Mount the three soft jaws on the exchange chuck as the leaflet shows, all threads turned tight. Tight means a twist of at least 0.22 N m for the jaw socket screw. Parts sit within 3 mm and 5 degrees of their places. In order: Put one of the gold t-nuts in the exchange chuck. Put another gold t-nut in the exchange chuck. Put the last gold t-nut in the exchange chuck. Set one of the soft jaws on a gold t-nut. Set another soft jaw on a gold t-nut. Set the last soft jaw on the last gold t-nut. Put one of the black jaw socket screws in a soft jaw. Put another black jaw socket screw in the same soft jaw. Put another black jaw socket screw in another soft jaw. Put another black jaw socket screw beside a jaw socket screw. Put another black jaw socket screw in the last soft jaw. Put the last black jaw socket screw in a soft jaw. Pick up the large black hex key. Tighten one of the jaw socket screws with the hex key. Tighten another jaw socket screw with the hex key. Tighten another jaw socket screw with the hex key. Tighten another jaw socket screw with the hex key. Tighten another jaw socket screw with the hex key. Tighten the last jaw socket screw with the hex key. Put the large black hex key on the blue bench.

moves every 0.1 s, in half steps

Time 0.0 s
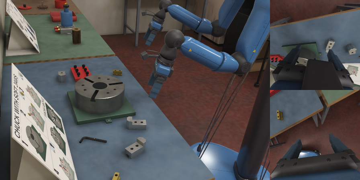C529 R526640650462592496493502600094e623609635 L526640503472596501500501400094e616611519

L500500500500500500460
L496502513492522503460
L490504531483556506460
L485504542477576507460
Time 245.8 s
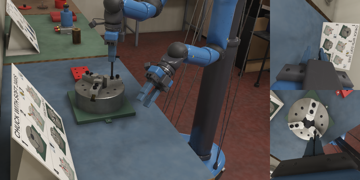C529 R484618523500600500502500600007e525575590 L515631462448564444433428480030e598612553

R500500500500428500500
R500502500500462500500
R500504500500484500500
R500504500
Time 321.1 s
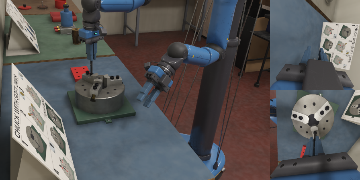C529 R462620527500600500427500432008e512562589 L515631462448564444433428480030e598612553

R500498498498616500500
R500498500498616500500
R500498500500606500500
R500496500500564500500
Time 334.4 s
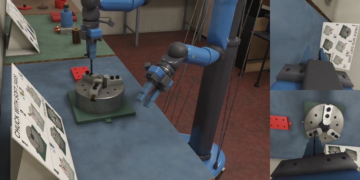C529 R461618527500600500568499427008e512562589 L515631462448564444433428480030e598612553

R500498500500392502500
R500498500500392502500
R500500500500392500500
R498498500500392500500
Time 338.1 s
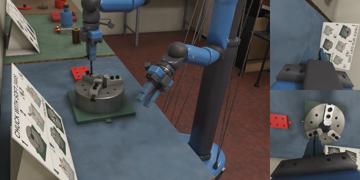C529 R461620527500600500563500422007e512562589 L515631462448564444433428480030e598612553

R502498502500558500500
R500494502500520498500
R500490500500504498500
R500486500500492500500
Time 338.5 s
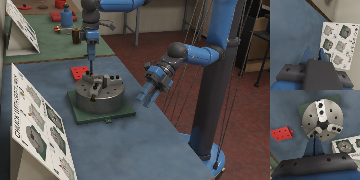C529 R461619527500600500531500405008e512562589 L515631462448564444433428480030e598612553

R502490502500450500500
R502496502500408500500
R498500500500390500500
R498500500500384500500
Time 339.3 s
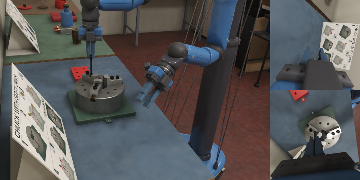C529 R461618527500600500599500511008e512561589 L515631462448564444433428480030e598612553

R500500498500384500500
R500500500500384500500
R500498498500384500500
R500498500500384500500
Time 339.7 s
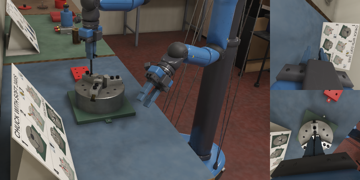C529 R461618527500600500554500584008e512561589 L515631462448564444433428480030e598612553

R502498498500384500500
R502500500500392500500
R502498500498424500500
R500500500498460500500
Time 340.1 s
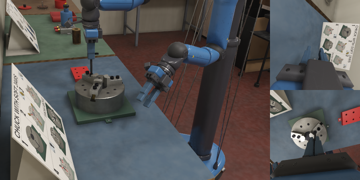C529 R461618527500600500471500596008e512561589 L515631462448564444433428480030e598612553

R500504500500484500500
R500506500
R500506500
R500506500
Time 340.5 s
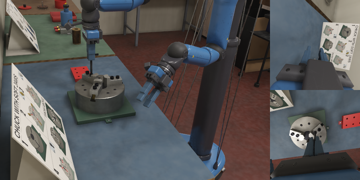C529 R461619527500600500464500593008e512561589 L515631462448564444433428480030e598612553

hold
hold
hold
R500500500500548500500
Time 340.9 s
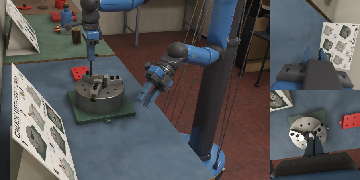C529 R461620527500600500464500593008e511560589 L515631462448564444433428480030e598612553

R500500502500594500500
R500500502500610500500
R500500502500610500500
R500500502500610500500
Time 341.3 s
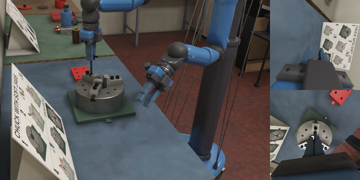C529 R461620527500600499550500587008e512561589 L515631462448564444433428480030e598612553

R500500502500612500500
R500500502500612500500
R500500502502610500500
R500500502502610500500
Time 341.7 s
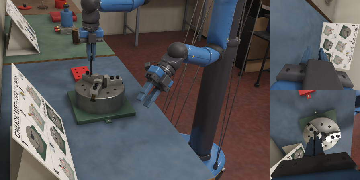C529 R461620527500600500598500520008e512561589 L515631462448564444433428480030e598612553

R502500502500612500500
R502500502500612500500
R502500502500610498500
R502500502500610498500
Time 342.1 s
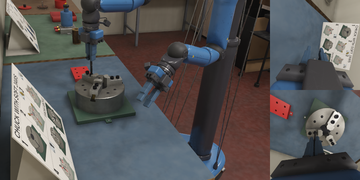C529 R461620527500600500579500439008e512562589 L515631462448564444433428480030e598612553

R502500500500612500500
R504500500500612500500
R504500500500610500500
R502500500500612500500
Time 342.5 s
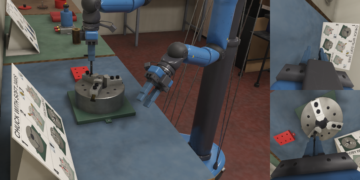C529 R461620527499600500506500400007e512562589 L515631462448564444433428480030e598612553

R502500500500612498500
R502500500498612498500
R502500500498612500500
R502500500500612500500
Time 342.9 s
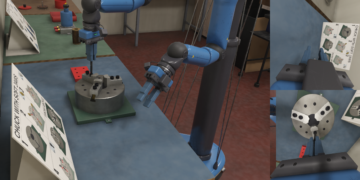C529 R461620527499600500429500430008e512562589 L515631462448564444433428480030e598612553

R502500498500604498500
R500500498500564500500
R500500500500524500500
hold
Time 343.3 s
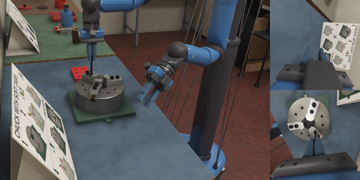C529 R461620527500600500408500461008e512561589 L515631463448564444433428480030e598612553

hold
R502500500498484500500
R502498500498470500500
R500490500500476500500
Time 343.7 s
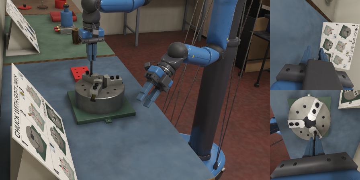C529 R462620527500600500413500451008e512562589 L515631462448564444433428480030e598612553

R500480500500484500500
R500466498498472502500
R500446498495452505500
R500410498488446514500
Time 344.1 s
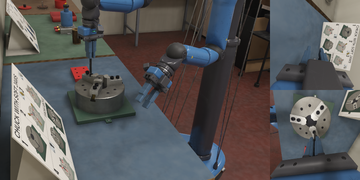C529 R460613526498600496430496429007e513564590 L514631462448564444433429480030e598612553

R500396502483446522500
R503438506490434519500
R498470502500418516500
R494492501506410513500
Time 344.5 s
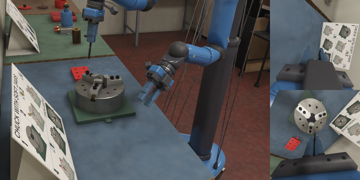C529 R461600527488598486479484404008e515570593 L515631463448564444433428480030e598612553

R494502501510406513500
R496506502512404513500
R501508506514402512500
R501508508514402512500
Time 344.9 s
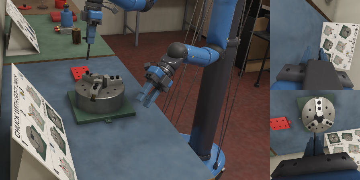C529 R460602527490599487551494414008e514570593 L515631462448564444433428480030e598612553

R501510506514400512500
R499516504513398510500
R497518504515396508500
R497520506515396506500
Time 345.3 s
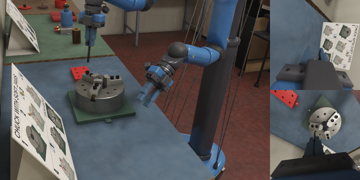C529 R460605528492599490597505476008e514569593 L515631462448564444433428480030e598612553

R499520506513396506500
R501518506511394505500
R501516506511394505500
R500518504510394503500
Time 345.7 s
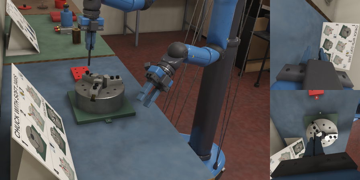C529 R459610530495600494584507554008e513568593 L515631463448564444433428480030e598612553

R500520504510394503500
R499520504508394501500
R499520506508396499500
R499514506506408499500
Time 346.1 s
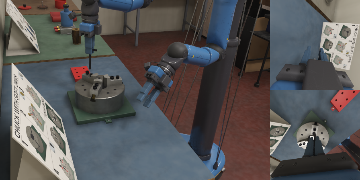C529 R459614530499600498529503596008e512566592 L515631462448564444433428480030e598612553

R500510504504426500500
R500508502502450500500
R500506502502470500500
R500502500502484500500
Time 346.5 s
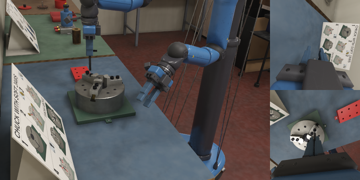C529 R459616531499600500488500599008e511565592 L515631462448564444433428480030e598612553

R502500500500494500500
hold
hold
R500498500500500498500
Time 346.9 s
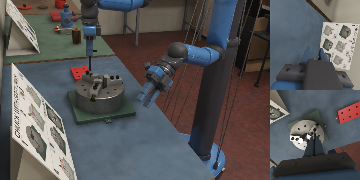C529 R459616531500600500485500599008e511565592 L515631462448564444433428480030e598612553

hold
hold
hold
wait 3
R494500503500516500500
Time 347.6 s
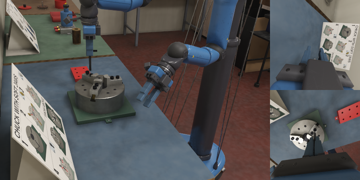C529 R459616531500600500485500599008e511564591 L515631462448564444433428480030e598612553

R488502501500534500500
R486502502500542500500
R488502501500538502500
R492502501500524502500
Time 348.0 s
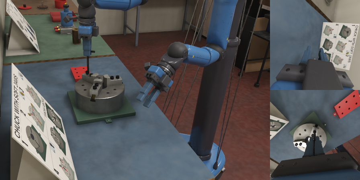C529 R456617531500600500513500599008e510562591 L515631462448564444433428480030e598612553

R498502500500508500500
R500502500
R500504500
R500506500
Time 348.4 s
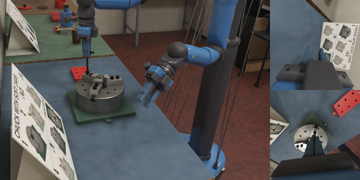C529 R456618531500600500516500599008e509561591 L515631462448564444433428480030e598612553

R500508500
R500506500
R500506500
hold
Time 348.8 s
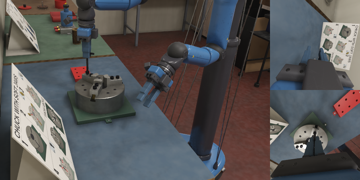C529 R456619531500600500516500599008e509561591 L515631462448564444433428480030e598612553

hold
hold
R500500502500546500500
R502498502500594500500
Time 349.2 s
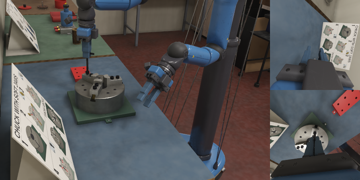C529 R456619531500600500530500595008e509561591 L515631462448564444433428480030e598612553

R502498502500608500500
R502498502500608500500
R502498502500610500500
R502498502500610500500
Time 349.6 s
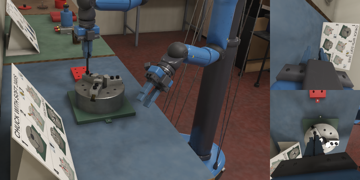C529 R456619531500600500591500542008e510562591 L515631462448564444433428480030e598612553

R502498500500610500500
R502498500500608500500
R502498500500608500500
R502498500500610500500
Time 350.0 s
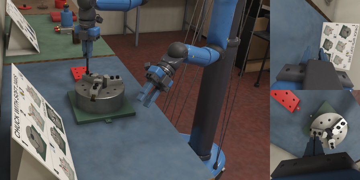C529 R457619531500600500592500461008e510562591 L515631462448564444433428480030e598612553

R502498500500610500500
R502498500500610500500
R502498498500610500500
R502498498500610500500
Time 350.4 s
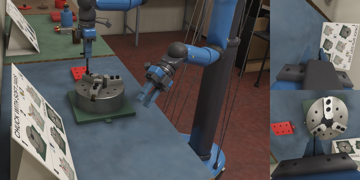C529 R457619531500600500531500405008e510562591 L515631462448564444433428480030e598612553

R500498498498608500500
R500498498498608500500
R500498498498610498500
R500498498500610500500
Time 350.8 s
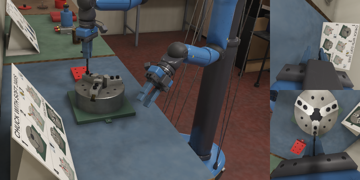C529 R457619530500600500450500413008e510561591 L515631463448564444433428480030e598612553

R498498500500608500500
R498498500498610500500
R498498500498610500500
R498498500500608500500
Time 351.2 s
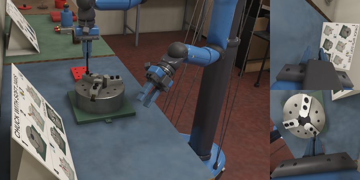C529 R456619530500600500405500469008e509560591 L515631462448564444433428480030e598612553

R498498500500608500500
R498498502500602500500
R500496502500564500500
R500492500
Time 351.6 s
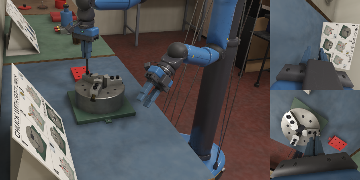C529 R456619531500600500411500546008e509560590 L515631462448564444433428480030e598612553

R500488500
R500486500498492502500
R502492500498452502500
R504498500500410500500
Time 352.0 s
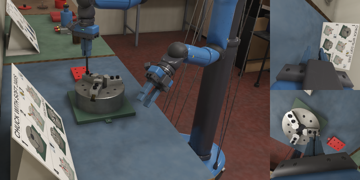C529 R456617531499600499405499532008e509561591 L515631462448564444433428480030e598612553

R502498500502392500500
R502500500502388500500
R502500500500388500500
R504498500500388500500
